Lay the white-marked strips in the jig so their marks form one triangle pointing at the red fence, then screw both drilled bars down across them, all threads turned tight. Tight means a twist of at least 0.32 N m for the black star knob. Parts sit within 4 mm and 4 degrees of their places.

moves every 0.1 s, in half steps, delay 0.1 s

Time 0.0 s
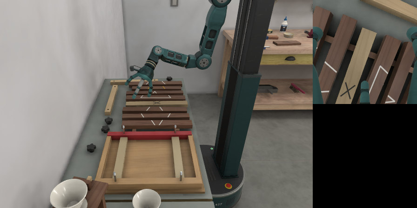C532 R473659543454588489509516598148t500416653i573542653m427542653e567623569

hold
B496500498
B487500494
B473500489
B460501484
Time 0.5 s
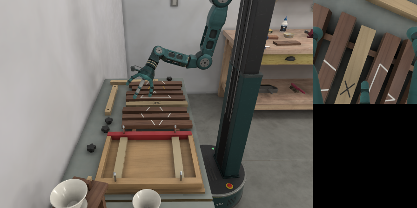C532 R475660544454588490510516598148t500416653i573542653m427542653e569623569

B450501479
R510494503 B443501476
B438501475
B437502474
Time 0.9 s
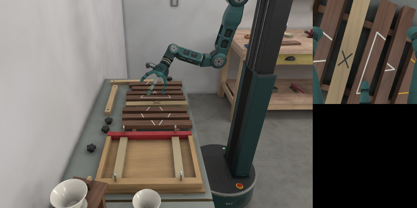C532 R497659554453588493516517597148t500416653i573542653m427542653e589623573

B439502475
B444501478
B452501482
R498502498 B463501484
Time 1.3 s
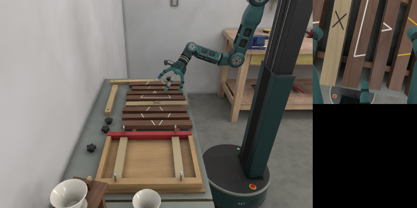C532 R524659564452588497524517596148t500416653i573542653m427542653e620623576

B475500489
B488500497
B497500503
B500500512
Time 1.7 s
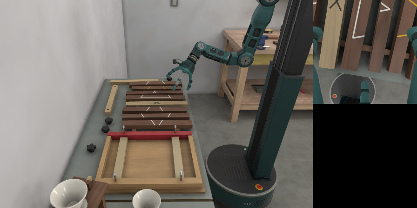C532 R531659565452588497525517595148t500416653i573542653m427542653e627623576

B498500524
R502498498 B496500535
B495500545
B494500554
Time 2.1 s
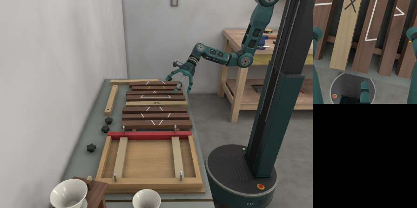C532 R533659553453588493516517597148t500416653i573542653m427542653e628623572

R500500498 B492500561
B492500568
B491500573
B491500578
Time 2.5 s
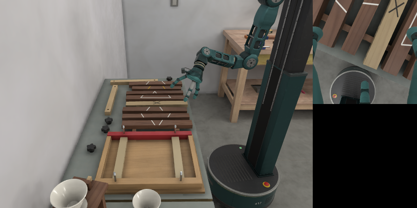C532 R543659528455588484497516599148t500416653i573542653m427542653e632623566

B490500580
B491499583
R500500500 B491499582
B491499580
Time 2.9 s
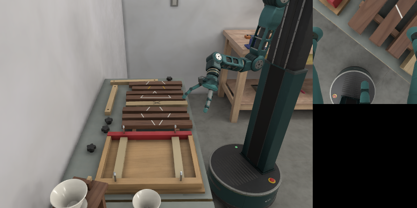C532 R558659505460588475476516596148t500416653i573542653m427542653e637623561

B491499576
B491500571
B492500564
B493500557
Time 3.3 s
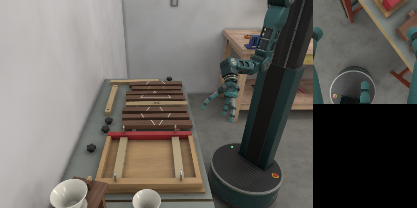C532 R582659483467588466454516587148t500416653i573542653m427542653e645623556

B494500549
B495500539
B497500528
R498500501 B498500517
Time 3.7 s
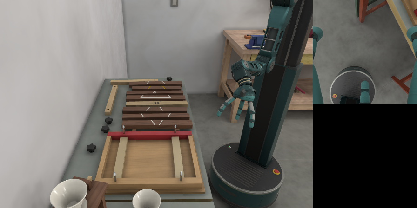C532 R594659474471588462444516581148t500416653i573542653m427542653e649623554

R497500502
B505500499
B516500494
B528500490
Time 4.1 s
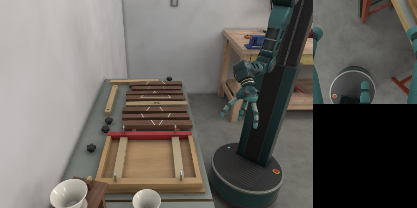C532 R596659473471588462443516580148t500416653i573542653m427542653e649623553

B539499485
B548499482
B556499481
B562499480
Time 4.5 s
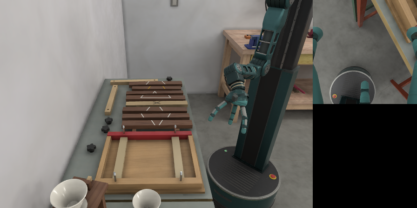C532 R579659463470588463446516583148t500416653i573542653m427542653e638623543

R498500501 B565499478
B566498478
B567498478
B564499481
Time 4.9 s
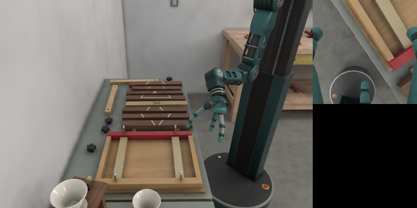C532 R548659448467588465452516586148t500416653i573542653m427542653e610623522

R500500500 B560499483
B553499483
B545499485
B535499489
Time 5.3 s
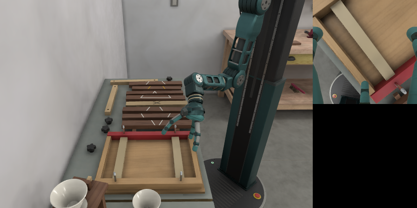C532 R524660438466588467457516589148t500416653i573542653m427542653e591623509

B525500493
B513500497
hold
hold
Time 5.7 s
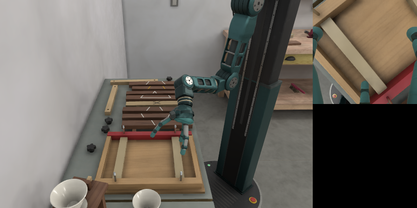C532 R517660435466588468458516589148t500416653i573542653m427542653e585623505

hold
hold
hold
hold
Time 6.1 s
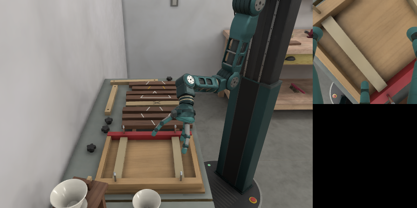C532 R518659436465588467458516589148t500416653i573542653m427542653e586623505

hold
hold
hold
E492497
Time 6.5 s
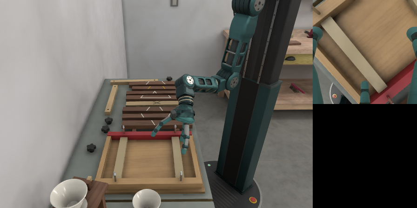C532 R518659435465588467458516589148t500416653i573542653m427542653e585623505

E469487
E435472
E402458
E380449
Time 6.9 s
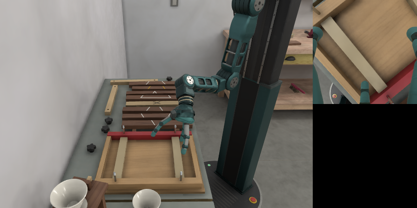C532 R518659435465588467458516589148t500416653i573542653m427542653e585623505

E375447
E388452
E416464
hold
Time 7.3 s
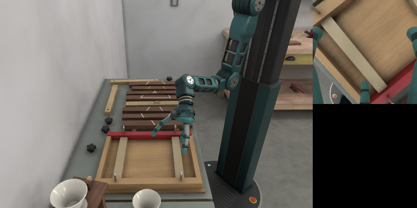C532 R518659435465588467458516589148t500416653i573542653m427542653e585623505

hold
hold
hold
hold
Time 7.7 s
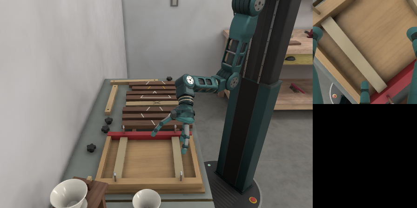C532 R518659435465588467458516589148t500416653i573542653m427542653e585623505

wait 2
R497494520498502506500t500504500i496498500m504498500
R494488544497506512500t500510500i492495500m508495500
R491484572497508518500t500512500i490494500m510494500
R488480590497510520500t500510500i491495500m509495500
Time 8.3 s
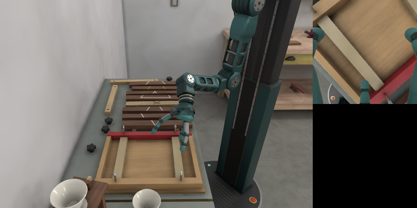C532 R517658441459585467460515590137t500423653i566538653m434538653e591624509

R488482600497512520500t500506500i491495500m509495500
R486486601499514518500t500505500i491495500m509495500
R486498601503514516500t500505500i491495500m509495500
R485510605505514514500t500506499i491495499m507496499
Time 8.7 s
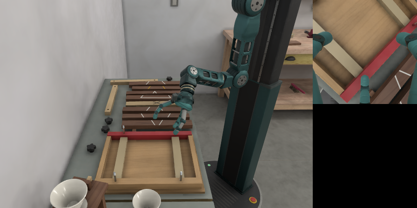C532 R514654460447579469465513593113t500432653i557533653m448530653e600624514

R483512605505514512500t500507500i490495500m509495500
R484514603506514510500t500508500i490494500m510494500
R484516601508516506500t500509500i490494500m509495500
R484518601510516502500t500509500i496498500m504498500
